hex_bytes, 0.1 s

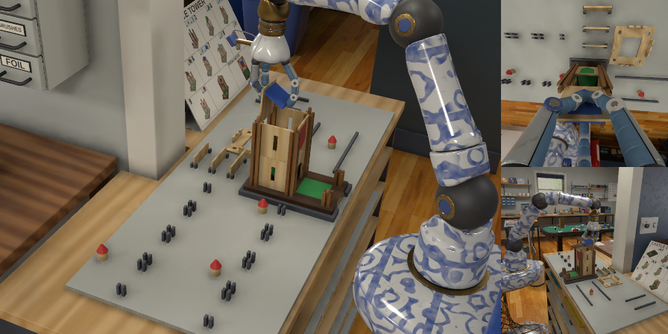R 67 743 1372, -3 100 -8, 79 7 61, 30, tips 0 -4 146, 5 5 148, -51 29 147. Base. Camera 991, 2 57 82, 100 -4 0

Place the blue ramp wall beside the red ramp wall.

7F77DB867794836801CF3800800800800800800800800800800800800
